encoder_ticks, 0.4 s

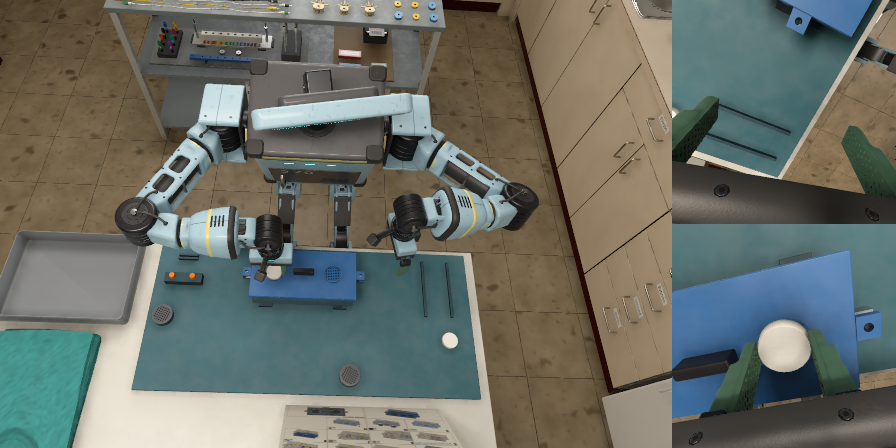R joints 114 34 -92 128 84 -88 93, 374 -104 129, 5 1 -100, 1 -100 -1, 43. L joints 113 56 -70 135 103 -104 1, 348 226 228, 0 0 -100, -98 -19 0, 110. Torso joints 421. Base. Camera 892 14 1358, -48 4 -88, -2 100 5
3342,2436,1004,3501,3007,1041,3110,43,3335,2690,1254,3587,3214,868,2063,110,421,0,0,2048

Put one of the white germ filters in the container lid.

3331,2439,976,3573,2902,1042,3183,40,3336,2689,1254,3586,3214,868,2063,110,421,0,0,2048
